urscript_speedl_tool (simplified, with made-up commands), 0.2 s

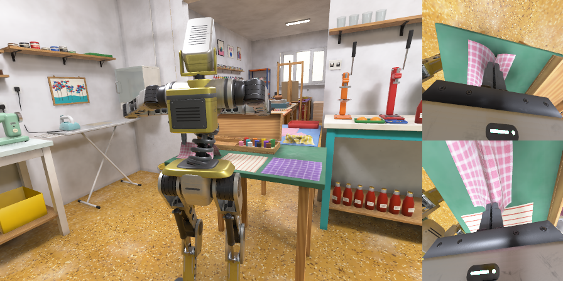R -12 316 1221, 0 100 0, 47 0 88, 2. L -186 317 1315, 0 100 0, 47 0 88, 2. Base. Camera 399, -1 23 97, 100 5 0

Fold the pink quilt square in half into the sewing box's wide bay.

right: speedl(in_tool([-0.001, 0.024, -0.098, 0.00, 0.00, 0.00]), a=5)
right: rq_move(253)
left: speedl(in_tool([-0.005, 0.021, -0.094, 0.00, 0.00, 0.00]), a=5)
left: rq_move(253)
set_base([0.000, 0.000, 0.00])
